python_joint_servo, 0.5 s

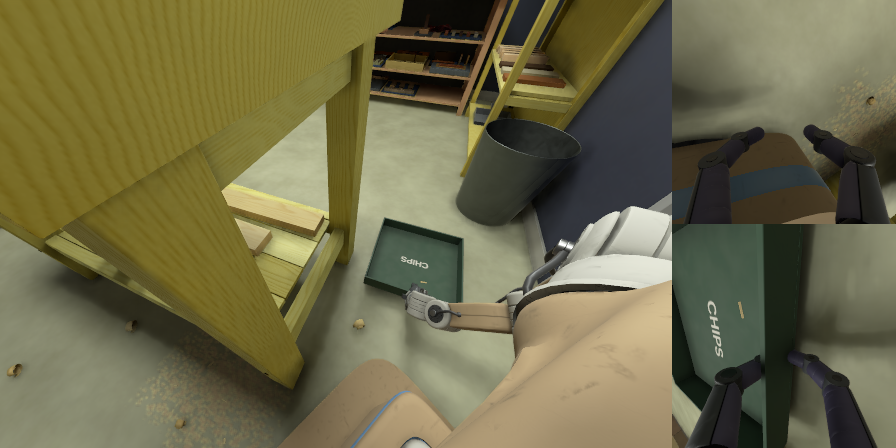R joints 11 31 -34 67 19 -43 -91, 298 -501 63, 26 -46 -85, -41 74 -53, 5, tips 0 -10 146, 0 12 147. L joints 0 56 -68 115 32 -48 -128, 168 317 157, 27 0 -96, 96 0 27, 45, tips 0 31 146, 0 -31 147. Torso joints 23. Base. Head -40 48. Camera 199 -51 878, 51 -43 -74, -64 -77 0
right.servo_j([0.197, 0.546, -0.587, 1.164, 0.333, -0.745, -1.582])
right.gripper.move(0.005)
right.move_thumb(0.000, -0.010, 0.146)
right.move_index(0.000, 0.012, 0.147)
left.servo_j([0.008, 0.972, -1.188, 2.005, 0.550, -0.845, -2.228])
left.gripper.move(0.045)
left.move_thumb(0.000, 0.031, 0.146)
left.move_index(0.000, -0.031, 0.147)
torso.move(0.023)
base.move(0.000, 0.000, 0.000)
head.move(-0.697, 0.836)

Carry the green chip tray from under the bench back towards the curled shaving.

right.servo_j([0.304, 0.485, -0.589, 0.909, 0.290, -0.611, -1.545])
right.gripper.move(0.000)
right.move_thumb(0.000, 0.018, 0.127)
right.move_index(0.000, -0.025, 0.127)
left.servo_j([0.008, 0.971, -1.188, 2.004, 0.550, -0.844, -2.227])
head.move(-0.696, 0.836)
